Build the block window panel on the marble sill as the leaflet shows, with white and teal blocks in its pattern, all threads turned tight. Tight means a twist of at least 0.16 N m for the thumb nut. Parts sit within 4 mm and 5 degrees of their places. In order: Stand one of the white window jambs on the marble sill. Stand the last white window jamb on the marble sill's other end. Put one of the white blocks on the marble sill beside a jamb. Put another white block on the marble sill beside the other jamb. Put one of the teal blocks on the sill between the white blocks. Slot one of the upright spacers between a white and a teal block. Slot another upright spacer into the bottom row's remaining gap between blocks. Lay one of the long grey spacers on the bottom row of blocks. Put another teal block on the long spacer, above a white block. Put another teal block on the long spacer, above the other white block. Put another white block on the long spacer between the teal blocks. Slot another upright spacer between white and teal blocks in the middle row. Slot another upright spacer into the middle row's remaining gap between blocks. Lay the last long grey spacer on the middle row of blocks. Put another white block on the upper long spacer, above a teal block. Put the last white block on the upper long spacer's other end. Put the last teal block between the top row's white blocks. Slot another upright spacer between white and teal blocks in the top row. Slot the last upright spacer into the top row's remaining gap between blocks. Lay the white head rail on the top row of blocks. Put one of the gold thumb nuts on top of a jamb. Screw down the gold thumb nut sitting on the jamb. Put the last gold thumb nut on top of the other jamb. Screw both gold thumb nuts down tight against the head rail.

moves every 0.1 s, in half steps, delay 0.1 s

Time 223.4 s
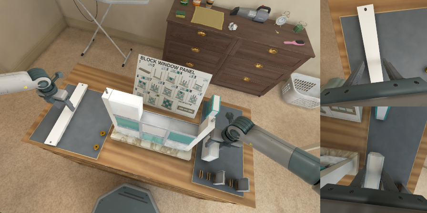C561 R584690298500600500596500474049e627592231 L384707353500600500598501480069e331604295

R499368496500498500500e499442480
R496368486500492500500e499446473
R491372475500486500500e500448469
R486392456500474500500
R480410441500464500500
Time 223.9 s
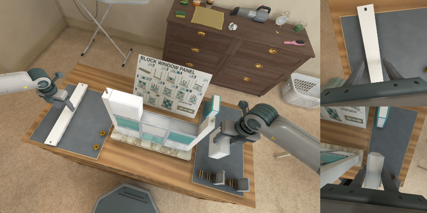C561 R583663296500600500598500479049e627580225 L384707353500600500598501480069e331604295

R477428430500456500500
R476436426500454500500
R475438428498452501500
R472440433498452501500
R466440443498452501500
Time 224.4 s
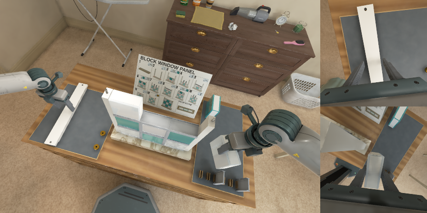C561 R578647281500600500599500511049e629576214 L384706353500600500598501480069e331604295

R459442453500454500500e494472491
R451444463500454500500
R444446476500454500500
R436448486498452501500
R431452498498454501500
